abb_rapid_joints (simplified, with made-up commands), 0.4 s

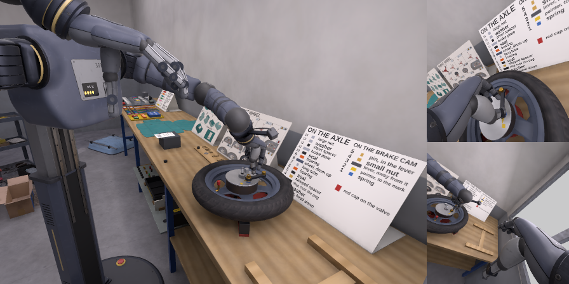R joints 86 79 -62 126 91 -59 15, 470 -240 459, 21 15 -97, 79 55 26, 96, tips 15 -11 124, 21 103 125, 4 105 126, -13 105 122, -28 103 103. L joints 69 17 -82 74 37 -108 122, 613 159 174, 3 4 -100, -34 -94 -5, 9, tips 15 -29 125, 15 -64 126, 6 -43 74, -10 -40 66, -22 -39 59. Torso joints 807. Base. Camera 694 -568 523, -29 89 -34, 95 32 2
T_ROB_R: MoveAbsJ [86.4,79.3,-62.5,126.0,91.2,-59.2,15.3], v10, fine, tool0;
T_ROB_R: g_MoveTo 96.0;
T_ROB_R: Set_thumb [15.2,-10.6,123.6];
T_ROB_R: Set_index [20.9,103.0,125.1];
T_ROB_R: Set_middle [3.7,104.8,125.6];
T_ROB_R: Set_ring [-12.8,105.0,121.7];
T_ROB_R: Set_little [-27.6,103.1,102.9];
T_ROB_L: MoveAbsJ [68.7,17.0,-82.1,73.8,36.8,-108.2,122.2], v10, fine, tool0;
T_ROB_L: g_MoveTo 9.3;
T_ROB_L: Set_thumb [14.8,-29.2,124.7];
T_ROB_L: Set_index [15.1,-63.5,125.6];
T_ROB_L: Set_middle [6.5,-43.3,74.0];
T_ROB_L: Set_ring [-10.1,-40.3,66.0];
T_ROB_L: Set_little [-21.6,-39.3,59.4];
Set_torso [807.5];
Set_base [0.0,0.0,0.0];

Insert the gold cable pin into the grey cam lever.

T_ROB_R: MoveAbsJ [86.4,79.3,-62.5,126.1,91.2,-59.2,15.4], v10, fine, tool0;
T_ROB_R: Set_thumb [15.2,-10.9,123.2];
T_ROB_R: Set_index [20.9,104.5,125.0];
T_ROB_R: Set_middle [4.5,104.8,125.6];
T_ROB_R: Set_ring [-12.8,105.8,121.7];
T_ROB_R: Set_little [-27.4,102.8,103.1];
T_ROB_L: MoveAbsJ [66.5,19.4,-82.0,79.8,36.7,-110.3,125.2], v80, fine, tool0;
T_ROB_L: g_MoveTo 9.1;
T_ROB_L: Set_index [14.4,-64.0,125.6];
T_ROB_L: Set_middle [6.4,-43.7,73.8];
T_ROB_L: Set_ring [-9.7,-40.3,66.0];
T_ROB_L: Set_little [-21.4,-39.4,59.3];
Set_base [0.0,0.1,0.0];
